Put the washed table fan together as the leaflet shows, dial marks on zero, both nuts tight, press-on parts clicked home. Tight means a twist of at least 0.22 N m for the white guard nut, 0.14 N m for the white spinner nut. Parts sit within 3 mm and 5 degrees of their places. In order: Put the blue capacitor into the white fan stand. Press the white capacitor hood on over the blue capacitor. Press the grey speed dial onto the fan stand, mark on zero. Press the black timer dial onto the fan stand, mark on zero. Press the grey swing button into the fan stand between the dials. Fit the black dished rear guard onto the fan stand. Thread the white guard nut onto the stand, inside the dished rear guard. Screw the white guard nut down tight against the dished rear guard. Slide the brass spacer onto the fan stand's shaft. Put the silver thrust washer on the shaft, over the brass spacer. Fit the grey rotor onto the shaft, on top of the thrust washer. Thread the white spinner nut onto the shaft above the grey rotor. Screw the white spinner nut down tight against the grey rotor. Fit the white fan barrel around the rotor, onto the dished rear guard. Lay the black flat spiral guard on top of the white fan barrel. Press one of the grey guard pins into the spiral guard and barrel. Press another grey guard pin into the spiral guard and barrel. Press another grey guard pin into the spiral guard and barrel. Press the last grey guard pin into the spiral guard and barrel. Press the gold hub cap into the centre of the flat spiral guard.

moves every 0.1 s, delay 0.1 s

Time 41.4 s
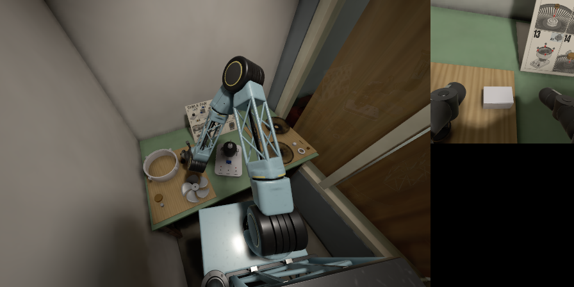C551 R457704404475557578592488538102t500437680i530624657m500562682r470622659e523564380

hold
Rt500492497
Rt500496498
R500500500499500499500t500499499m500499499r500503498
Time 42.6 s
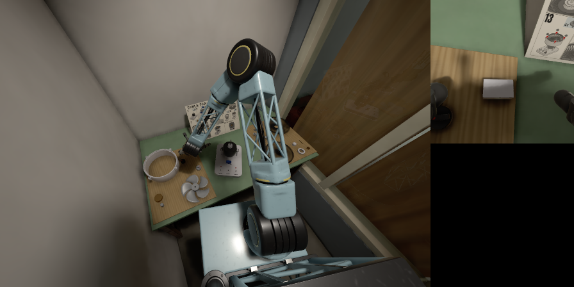C551 R456704408483581557589488544125t500423676i530625657m500572678r470625657e525548369

R498498506486500494500t500507500m500489500
R497498505488500496500t500508500m500489500e487491488
R499499505489500496500t500508500m500488500e499499499
R499499506490500496500t500509500m500488500e510507508
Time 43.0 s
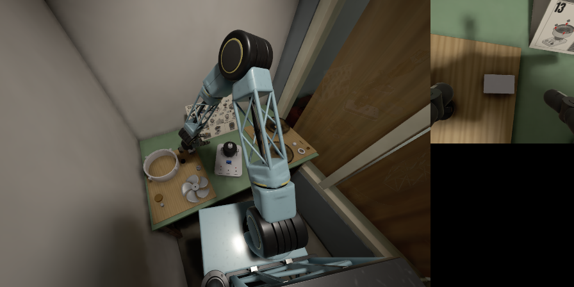C551 R455704410489591539588491546105t500430676i530625657m500559678r470625657e519541362

R498500505488500495500t500509500m500488496e519514517
R499501505487500495500t500509499m500488490e525520523
R499501506485500495500t500509500m500492492e527526527
R499501506484500495500t500509500m500495493
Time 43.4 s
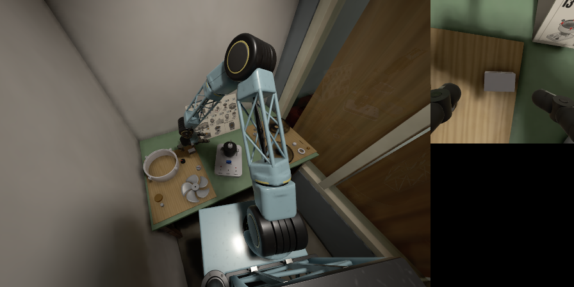C551 R455703411495597525588493548081t500440676i530625657m500543674r470625657e525545367

R498505506484500495500t500509500m500496493
R499510505486500496500t500510495
R499513503491500497500t500511490
R500513501t500512486
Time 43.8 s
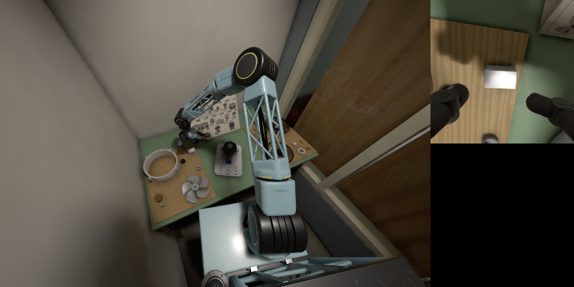C551 R454705413501600504587497549063t500450675i530625657m500536664r470625657e532558378

R500509499t500506497i500498501m500497499r500498502
Rt500498502i500501500m500501500r500501500
Rt500499499m500501500
Rt500502496i500501499m500501500r500500499
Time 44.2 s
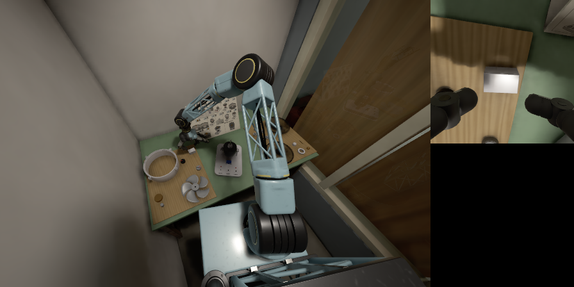C551 R454709413503600501587497549052t500459667i530623658m500535663r470624657e532563380

Rt500502498i500496504m500497499r500497503
Rt500501497i500500501m500501500r500500499
Rt500500498
Rt500501496m500502500r500504496
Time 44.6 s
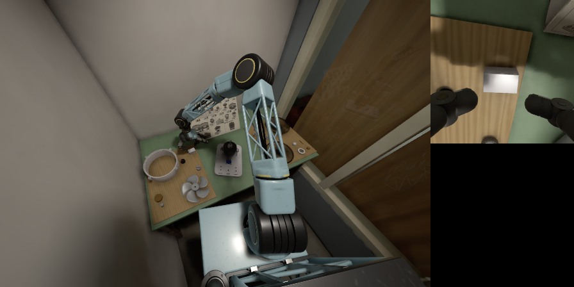C551 R454709413503600501587497549051t500461665i530623658m500535663r470621660e532563380

R500500500r500503497
R500508500500501500500r500503497
R499518500i500502498
R499522500r500503497
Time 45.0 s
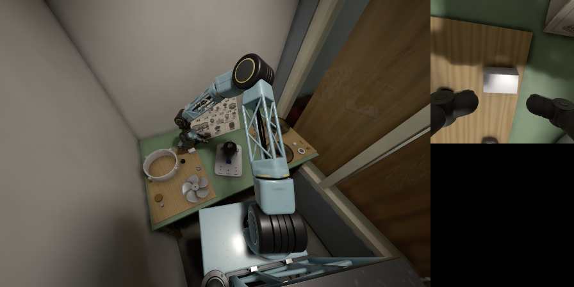C551 R454710414503600501588497548052t500462661i530623658m500537663r470619662e531563381

R500520500r500503497
R501515500r500503497
R500513499r500503497
R500508499
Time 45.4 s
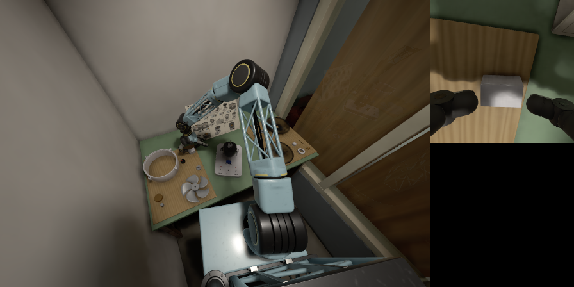C551 R454718414503600501588497548052t500461660i530623659m500537663r470617664e529568383

Rr500505496
Rr500506495
Rt500501499i500502498m500499499r500509492
Rt500505497m500495497
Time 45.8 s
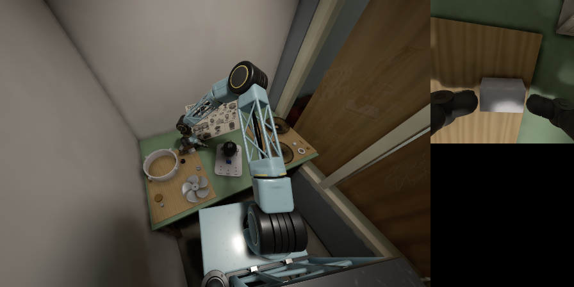C551 R454720413503600501588497548052t500461661i530623659m500537663r470618663e529570384

Rt500508497m500492497
Rt500511498m500489498
Rt500501501m500499500
Ri500502498m500495498r500503497
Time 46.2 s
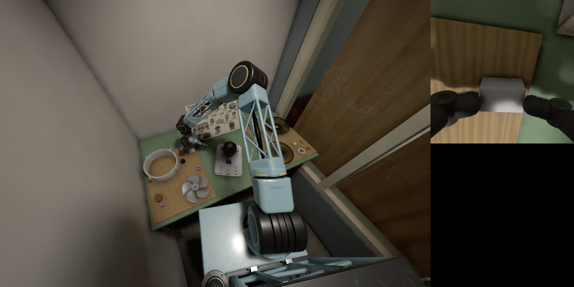C551 R454720413503600501588497548043t500466658i530622659m500532660r470620661e529569384

Ri500499500r500501499
Rt500504498i500499501m500490498
Ri500499501m500492499r500501499
Rr500501499
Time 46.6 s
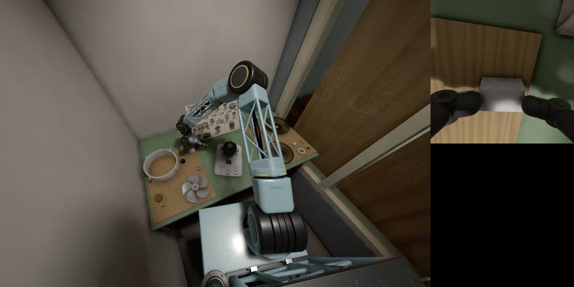C551 R454720413503600501588497548042t500465659i530618662m500531660r470618663e529569384

hold
R500501500t500505498i500499501m500492498r500501499
R500498500
R500494500t500506497i500497502m500490497r500501499
R502484499500497500500i500497502m500489496r500501499
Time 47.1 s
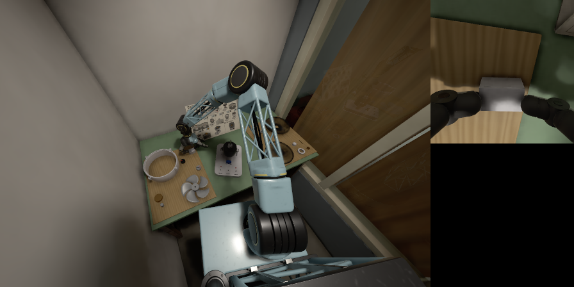C551 R454720413503600501588497548041t500466659i530619662m500530661r470615665e529569384

R507474497500493500500t500507497i500497502r500501499e510481491
R519471492500480499500i500495504m500488495r500501499
R533475487499466498500t500508497i500493505m500487495r500501499
R542481483499457497500
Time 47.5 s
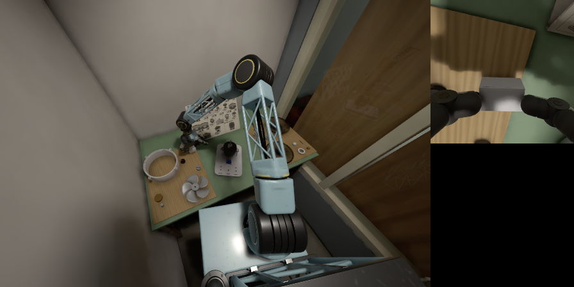C551 R457711412503600502581497559041t500466658i530615665m500530661r470612668e534562381

R544484482499455497500t500509496i500498501m500485494r500502499
R543485481500455497500i500498501r500502499
R544485482500455497500t500510496i500496502m500484493r500501499e539481484
R545485482500455497500i500494503m500483493e539480481
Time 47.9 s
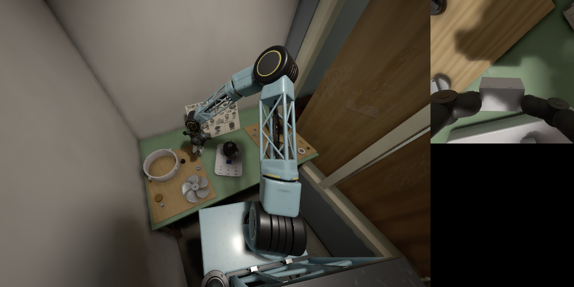C551 R474704405505600504530494595041t500466659i530609669m500530661r470611668e551555376

R544485481501454497500t500511495i500493504m500482492r500499501e540481479
R544485481502454497500i500493504r500501499e543482476
R544485481502455497500i500493504r500501499
R542485483502457498500
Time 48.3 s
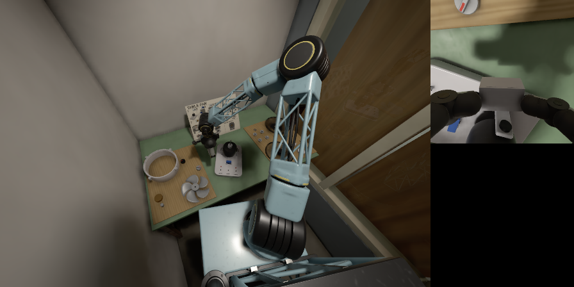C551 R492698397504599510465492593041t500466659i530602673m500530661r470608670e568547367

R540486483501459498500i500496502r500496502
R538489484501462499500
R536492486502464499500r500495503
R534494487502466500500i500498500r500495503
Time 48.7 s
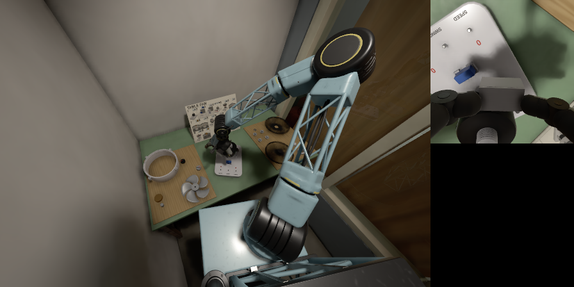C551 R509692390499599514418491557041t500466659i530597676m500530661r470605672e586540354

R523498491501476500500
R511502495500488500500
R503506499500496500500
R502506499500497500500
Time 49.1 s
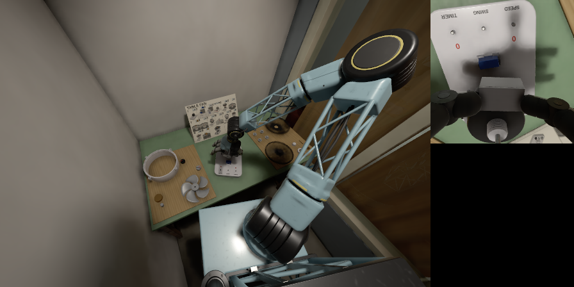C551 R518691386493599515404490525041t500466659i530595676m500530661r470601674e597539346

R504505498500497500500
R504505498500497499500
R503506498500497499500e509509504
R502507497499497500500e527526507
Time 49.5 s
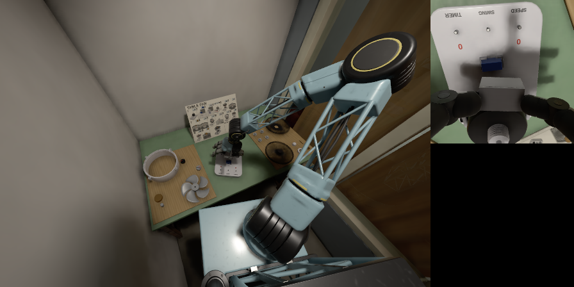C551 R520693385493599515403490521041t500466659i530595676m500530661r470600674e599541346

R503506498499497500500e543543509
R503503500501498500500e549551507
R502501501e535538504
R501500501
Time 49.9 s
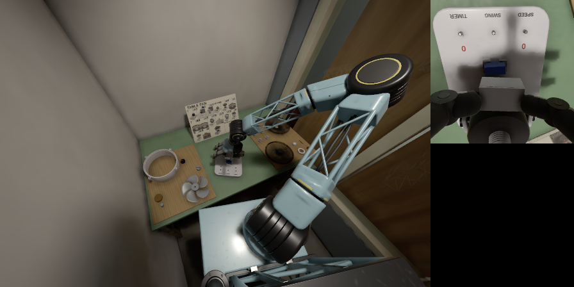C551 R521695385493599514402490516041t500466659i530595676m500530661r470600674e613555349

hold
R499500500
hold
hold
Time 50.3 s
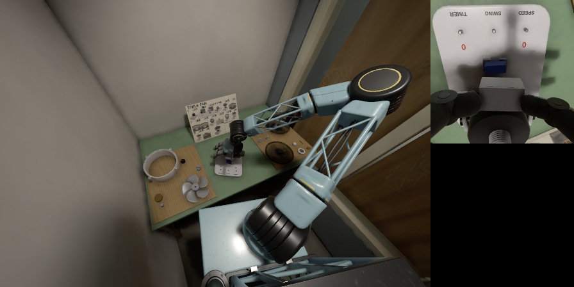C551 R521695385493599515402490517041t500466659i530595676m500530661r470600674e617559350

Re498496499
Re491488498
Re486482498
Re486482498
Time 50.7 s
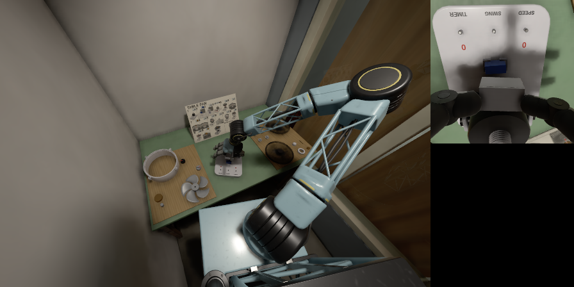C551 R521695385493599515402490517041t500466659i530595676m500530661r470600674e615557349

hold
hold
hold
R500499500e517519502
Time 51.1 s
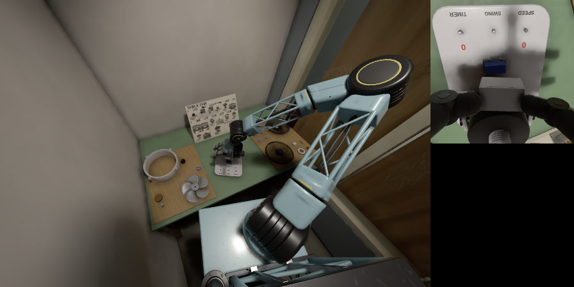C551 R521695385493599515402490517041t500466659i530595676m500530661r470600674e612553349

R500498500e525529502
Re518521501
hold
hold
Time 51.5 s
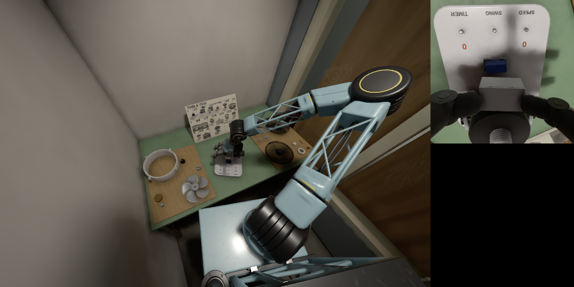C551 R521694385492599515402490517041t500466659i530595676m500530661r470600674e618561349

hold
R500498499500501500500
R498492496501507500500
R498485494502514500500
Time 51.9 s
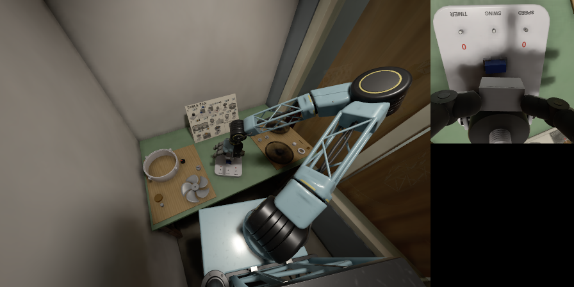C551 R521694385493599515402490517041t500466659i530595676m500530661r470600674e618561349

R497480493502517499500
R497477493502518499500e487476490
R497468495502517498500e486472485
R498458496501517497500e485466478
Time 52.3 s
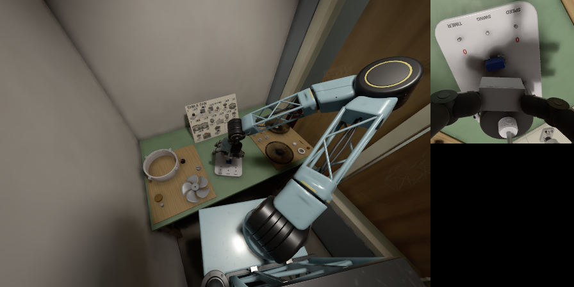C551 R520687383497598519408490538041t500466659i530595676m500530661r470600674e614552346

R498449497501517496500e482461472
R498445499501518496500
R498443500501518496500
R498446499500516496500
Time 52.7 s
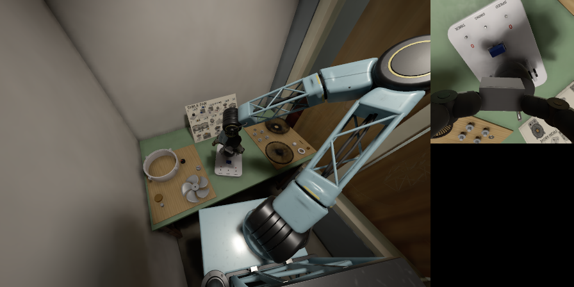C551 R520667381507598521420493559041t500466659i530595676m500530661r470600674e607537335

R498457500499513497500
R499470500499509497500
R499484501499505498500
R499494500
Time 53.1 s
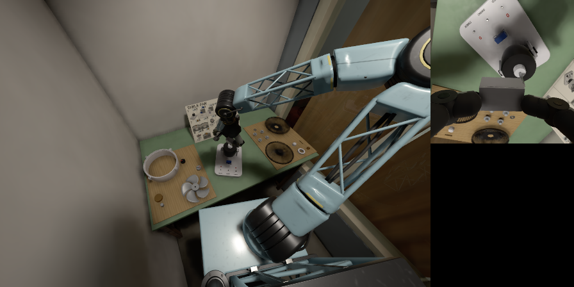C551 R519649381515597519432496574041t500466659i530595676m500530661r470600674e602528325

hold
hold
R500500500
R500502500500499500500
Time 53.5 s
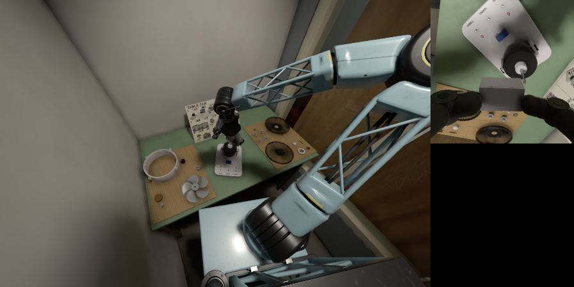C551 R519648381516597519434497575041t500466659i530595676m500530661r470600674e601527325

R501514500501495501500
R501528500502490501500
R502541501503486501500e505512517
R502548501504483502500
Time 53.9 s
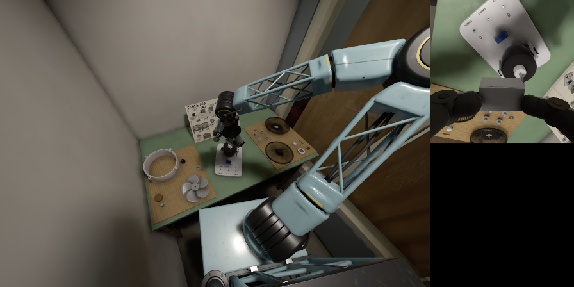C551 R519653381514597521429495570041t500466659i530595676m500530661r470600674e602529327

R502551500504481503500
R502550500504481503500
R502545500503484502500
R501540500503487502500e513529524
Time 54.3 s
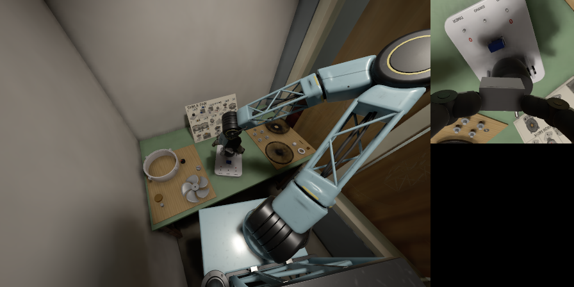C551 R520674382505596528414490550041t500466659i530595676m500530661r470600674e605538337

R501536501502489502500e514531523
R502534503501491502500e513531522
R502531502501492501500e510528519
R501526501501493501500e509525516
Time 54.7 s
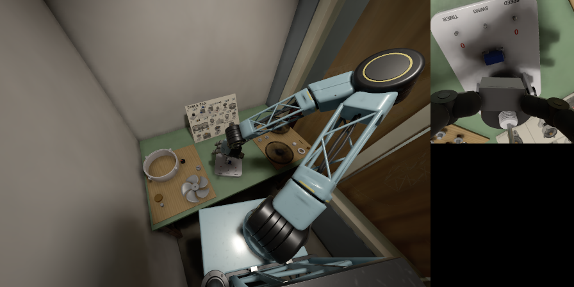C551 R520689382498595530407487535041t500466659i530595676m500530661r470600674e610550347

R501515501
hold
hold
R500500499
